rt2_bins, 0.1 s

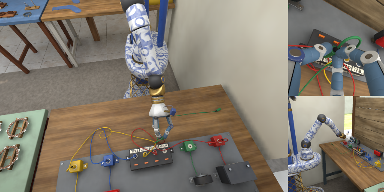R 689 45 167, 85 2 -52, 2 -100 0, 5, tips 0 -15 146, 4 6 144, -6 7 145. Base. Camera 836 -33 764, -52 2 -85, 7 100 -2

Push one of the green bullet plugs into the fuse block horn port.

0 137 135 124 121 128 129 189 128 128 128 128 128 128 128 128 128 128 128 128
